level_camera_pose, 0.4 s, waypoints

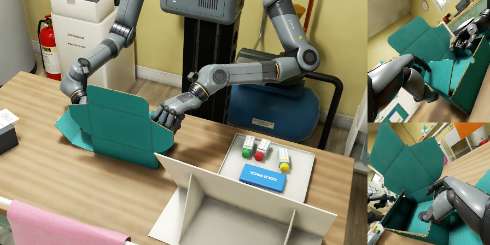R -201 934 1102, 91 26 -33, -36 6 -93, 33, tips 19 13 124, 27 81 125, 6 44 75, -13 40 67. L -28 899 1047, -32 90 -29, 73 43 53, 38, tips 17 -9 123, 27 -83 125, 6 -43 75, -13 -40 67. Base. Camera 1001, 2 64 77, 100 -3 0
R450734525591526467464506407033t500500500i500500500m500500500r500500500 L493725512468590471573543553038t500500500i500500500m500500500r500500500 B500500500

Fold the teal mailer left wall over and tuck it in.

R449737526591525467464508407037t489498499i500502500m500500501 L492728511475593473578536551034t500497500i499504500
